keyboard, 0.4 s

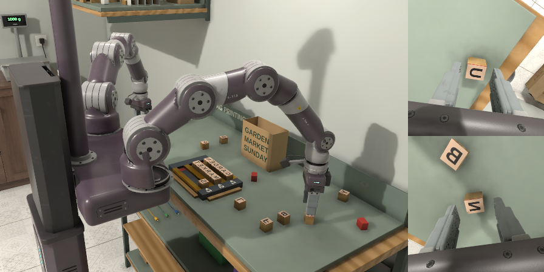R 333 648 966, 0 100 0, 12 0 99, 52. L -280 657 1634, 0 100 0, -77 0 64, 44. Base. Camera 1526, 1 40 92, 100 -2 0

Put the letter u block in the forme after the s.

L> f23 w1
